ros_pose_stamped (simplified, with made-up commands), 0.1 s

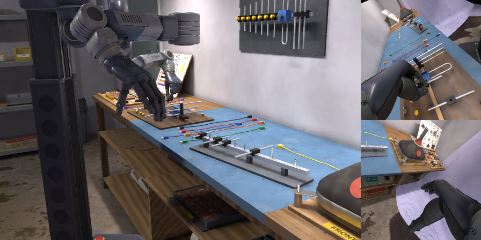R 291 -458 264, 0 0 -100, 94 -34 0, 96, tips 15 -12 123, 21 106 124, 4 106 125, -13 107 122, -28 104 102. L 236 562 108, -12 -13 -98, -56 83 -4, 5, tips 15 -32 124, 15 -61 125, 6 -44 66, -10 -42 59, -21 -41 53. Base. Camera 464 -1270 452, -9 97 -24, 100 9 -4
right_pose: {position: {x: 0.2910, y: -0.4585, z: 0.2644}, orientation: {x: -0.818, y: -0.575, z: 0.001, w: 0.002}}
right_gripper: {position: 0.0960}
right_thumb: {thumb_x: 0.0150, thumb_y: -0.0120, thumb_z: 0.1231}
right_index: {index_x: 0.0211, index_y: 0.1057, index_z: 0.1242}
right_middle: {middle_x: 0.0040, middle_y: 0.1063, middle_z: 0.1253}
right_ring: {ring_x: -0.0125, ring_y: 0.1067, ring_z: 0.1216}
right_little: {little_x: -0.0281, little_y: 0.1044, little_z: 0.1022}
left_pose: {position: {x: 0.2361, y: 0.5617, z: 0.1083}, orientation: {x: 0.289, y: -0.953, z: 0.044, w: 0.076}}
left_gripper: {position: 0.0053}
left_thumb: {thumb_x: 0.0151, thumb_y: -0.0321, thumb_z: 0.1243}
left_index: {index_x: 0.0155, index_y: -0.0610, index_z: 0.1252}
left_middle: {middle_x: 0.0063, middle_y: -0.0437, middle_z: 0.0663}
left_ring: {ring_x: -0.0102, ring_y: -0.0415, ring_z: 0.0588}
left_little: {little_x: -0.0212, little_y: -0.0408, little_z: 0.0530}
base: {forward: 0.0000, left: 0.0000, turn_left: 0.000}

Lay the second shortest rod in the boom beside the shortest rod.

right_pose: {position: {x: 0.2911, y: -0.4589, z: 0.2643}, orientation: {x: -0.818, y: -0.575, z: 0.000, w: 0.002}}
left_pose: {position: {x: 0.2504, y: 0.5244, z: 0.1306}, orientation: {x: 0.294, y: -0.952, z: 0.046, w: 0.076}}
left_gripper: {position: 0.0000}
left_thumb: {thumb_x: 0.0154, thumb_y: -0.0388, thumb_z: 0.1226}
left_index: {index_x: 0.0162, index_y: -0.0547, index_z: 0.1235}
left_middle: {middle_x: 0.0062, middle_y: -0.0437, middle_z: 0.0666}
left_ring: {ring_x: -0.0105, ring_y: -0.0419, ring_z: 0.0587}
left_little: {little_x: -0.0212, little_y: -0.0408, little_z: 0.0540}
